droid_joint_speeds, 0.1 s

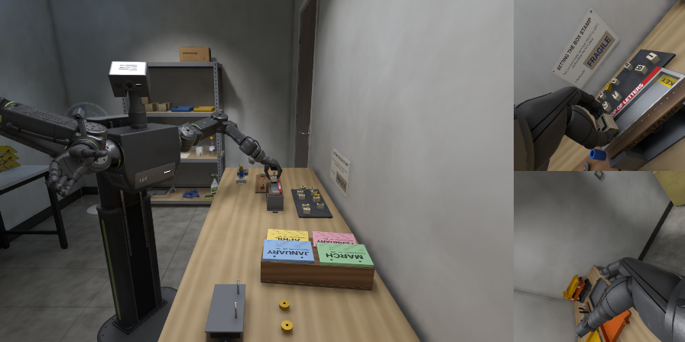R joints 20 128 -9 142 -138 76 35, 437 -428 408, 99 -15 2, -13 -92 -38, 81, tips 13 -10 103, 18 89 104, 3 90 105, -11 90 102, -24 88 86. L joints 54 105 -69 131 36 -64 77, 394 486 122, 6 22 -97, -84 -51 -17, 28, tips 13 -18 104, 19 -58 106, 6 -58 106, -8 -34 53, -18 -33 49. Torso joints 687. Base. Camera 1015 -708 566, -49 82 -29, 86 52 0

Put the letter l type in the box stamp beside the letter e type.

[-0.01, 0.00, 0.00, 0.00, 0.00, 0.00, 0.00, 0.00, 0.000, 0.000, 0.000, 0.000, 0.000, 0.000, 0.000, 0.000, 0.000, 0.000, 0.000, 0.000, 0.000, 0.000, 0.000, -0.02, -0.02, -0.03, -0.02, -0.05, 0.02, 0.04, 0.70, 0.000, 0.000, 0.000, 0.000, 0.000, 0.000, 0.000, 0.000, 0.000, 0.000, 0.000, 0.000, 0.000, 0.000, 0.000, 0.000, 0.000, 0.000, 0.00]
